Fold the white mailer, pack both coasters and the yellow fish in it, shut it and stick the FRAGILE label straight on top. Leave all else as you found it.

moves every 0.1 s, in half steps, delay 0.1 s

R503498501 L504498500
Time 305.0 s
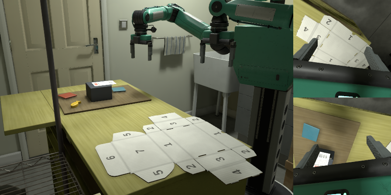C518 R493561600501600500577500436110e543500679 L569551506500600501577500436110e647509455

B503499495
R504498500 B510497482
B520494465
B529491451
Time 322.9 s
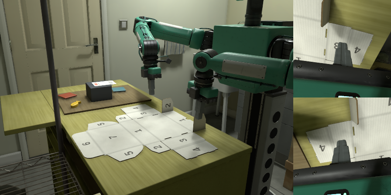C518 R503594541505600492549491413000e495519636 L545595467496600508550509414000e627542413

R387526487506500504500e489522466 L429526411495500498500
R390528486504500505500e488520459 L431528415495500498500
R397544485504500505500e489524452 L433544420493500499500
R410562486504500505500 L439562433493500499500
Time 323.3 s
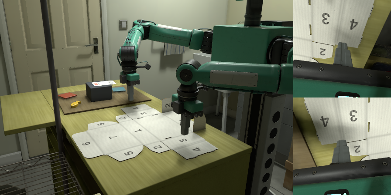C518 R479600538503600496549495413000e493523630 L530601447498600505550505413000e621542415

R441562487505500506500 L456562456493500499500
R474552490504500505500 L476552480493500499500
R496534495 L493534499
R504520498501500502500 L500518504
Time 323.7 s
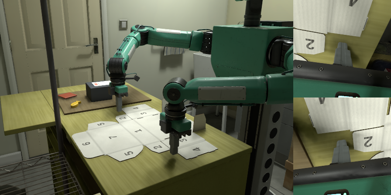C518 R468613535501600500549499413000e491530622 L522613439500600500550500413000e613547418

R504512498 L500512504
R503512497 L499512503
L501508502
hold
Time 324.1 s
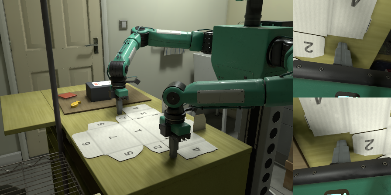C518 R468615534501600500549500413000e491532621 L522616440500600500550500413000e612549419

hold
R506500493 L488500518
R509498485 L476498535
R511498480 L475498537
R510496482 L485498526
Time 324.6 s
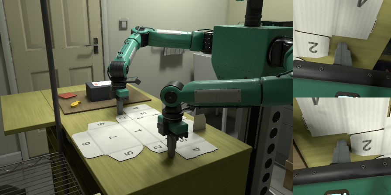C518 R469615533500600500549500413000e491532619 L519616443500600500550500413000e609549420

R509490487 L495492513
R506482495e501490493 L499482507
R506468495e502482495 L498468510
R509456491498500501500 L496456515
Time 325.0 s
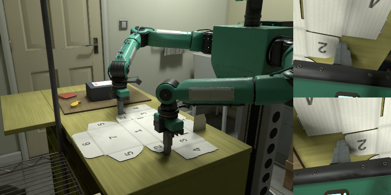C518 R470614530500600501549500413000e491531617 L517615446500600500550500413000e607548421

R512452484 L493452519
R513456481 L492456521
R504484498 L502484504
R491516519 L512516482
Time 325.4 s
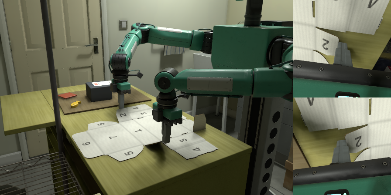C518 R471605528500600500549500413000e492527616 L516606448500600499550500413000e605545422

R489540525 L514540476
R493548519e497522499 L509548487
R501538506 L505538498
R504518498 L502520504
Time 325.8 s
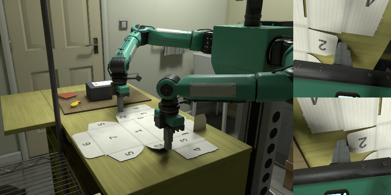C518 R469612531500600500549500413000e491530619 L518613445500600500550500413000e608548421

R507502492 L497502508
R507492490 L496492511
R507480490 L495478513
R509468487 L494468516
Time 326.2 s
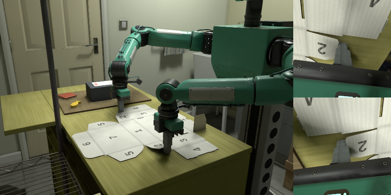C518 R470614530500600500549500413000e491531617 L517615446500600500550500413000e607549421

R513460481 L492462521
R514462478 L488460527
R510478484 L483458536
R506492493 L478458543
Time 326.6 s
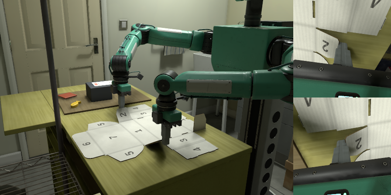C518 R472607527500600500549500413000e492528615 L515608449500600500550500413000e605546422

R504498498 L473466552
R505494496 L469474558
R512480484 L473492556
R519466469 L475508551503500503500
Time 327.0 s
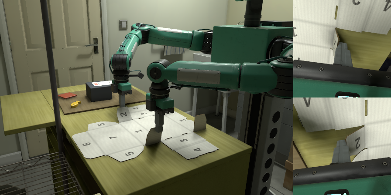C518 R472606526500600500549500413000e492527614 L509601459500600500550500413000e597543427

R528464455e506482454 L480524544510502507500
R535474445 L481534537515500509500
R535492445 L488540527518500510500
R531510451497500497500 L491542519517500508500
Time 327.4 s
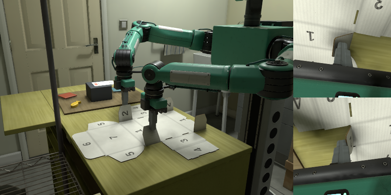C518 R477600517500600500549500413000e493524607 L504605469496600506549507413000e593547430

R525524458490502493500 L496538511511500506500
R522534466485500491500 L499530507506500504500
R515542476483500492500 L500520504
R512542482483500492500e496538506 L499512503
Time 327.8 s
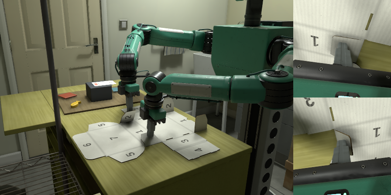C518 R483604508504600494549493413000e493528601 L503613471492599515549516414000e594553430

R507540490487500495500e497528503 L499514503
R502536495492500497500
R501526497 L501514502
R500516500
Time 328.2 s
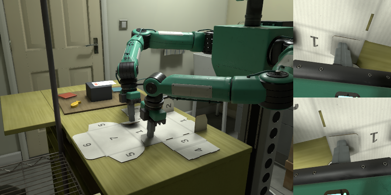C518 R484613505508599485548483414000e492534602 L503614471492599515549517414000e594553430

R500512500
hold
hold
R496486506503500501500 L506490493497500499500
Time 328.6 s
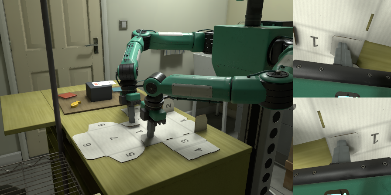C518 R485613505508598485548483414000e492535602 L503614471491599515549517414000e594554430

R492458512505500502500 L512464484497500497500
R488422523506500504500 L523428468495500498500
R490402537504500505500e502446528 L534404458495500498500
R484410562504500505500e501450546 L549412443495500498500
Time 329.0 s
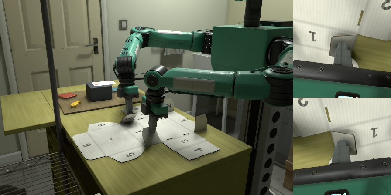C518 R482603508507599488548486414000e492531604 L505604466493599512549514414000e596550428

R475436581505500502500e501466565 L560436434494500496500
R479474599505500502500e499486577 L573472432
R491504607505500502500e501498585 L586498437496500495500
R503522610505498502500e504506588 L598520445496500495500
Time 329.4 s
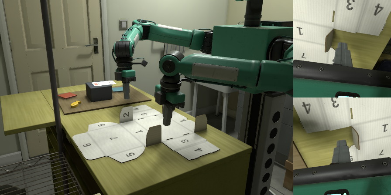C518 R478593526504600491549490413000e492522619 L519594453495599509549510414000e608542420

R507526609505498502500 L601526450494500496500
R508528610505500502500 L599530451494498496500
R509532608506500504500 L597532452494498496500e589504478
R507548598506500504500 L589548458e579506484
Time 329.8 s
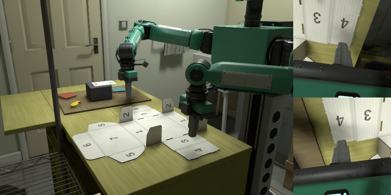C518 R479599549503600495549494413000e494524639 L540599442497600504550505414000e628544413

R507560580505500502500 L575562466497500497500e566514490
R507562550507500501500 L546564481496500495500e531522497
R505552522505500502500 L521552493494500496500
R502536505 L505534502
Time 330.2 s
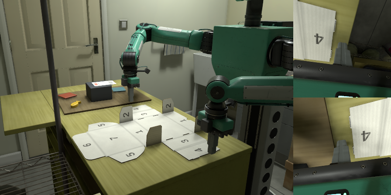C518 R480611563501600499550499413000e497529652 L553611436499600501550501414000e643546410

R501520502 L502520504
R504512500 L502512504
R504510500 L501510502
hold
